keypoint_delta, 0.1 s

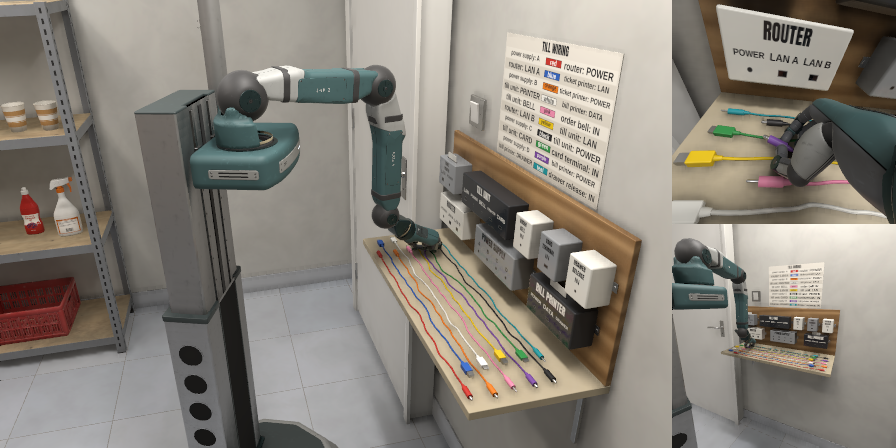R 246 782 1505, 8 85 52, 99 0 -15, 0, tips 18 36 106, 18 56 108, 6 44 65. Base. Camera 1664, -1 41 91, 100 3 0

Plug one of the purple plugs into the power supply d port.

R503474491499498502499499500t502516491i504485491m500500499 B500500500
